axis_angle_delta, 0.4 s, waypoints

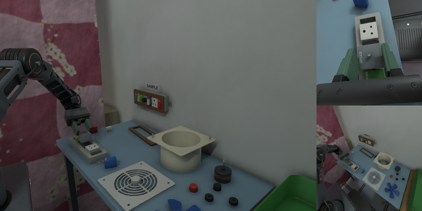R 402 295 892, 9 -81 -58, -99 -12 1, 44. Base. Camera 207 -607 1242, 52 81 -27, 84 -55 -1

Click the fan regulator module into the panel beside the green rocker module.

position: 0.1 -0.1 -0.3; rotation: 0.55 -0.43 0.72 0.2; gripper: 3.4
base: 0.0 0.0 0.0
